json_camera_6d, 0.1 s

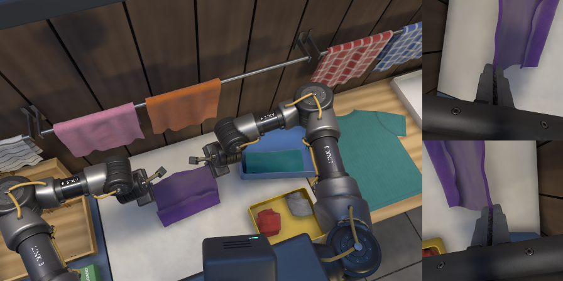R -10 87 1117, -26 24 93, -36 -92 13, 4. L -211 160 1083, 7 12 99, 36 92 -14, 3. Camera 1284, 0 -42 -91
{"right": {"position": [-0.010, 0.087, 1.117], "rotation": [-0.895, 0.300, -0.330, -0.359, -0.924, 0.134], "gripper": 0.004}, "left": {"position": [-0.211, 0.160, 1.083], "rotation": [0.929, -0.369, -0.019, 0.363, 0.921, -0.141], "gripper": 0.003}}

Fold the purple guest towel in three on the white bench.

{"right": {"position": [-0.018, 0.049, 1.076], "rotation": [-0.891, 0.303, -0.339, -0.338, -0.940, 0.049], "gripper": 0.006}, "left": {"position": [-0.220, 0.119, 1.042], "rotation": [0.939, -0.341, -0.037, 0.339, 0.940, -0.046], "gripper": 0.000}}
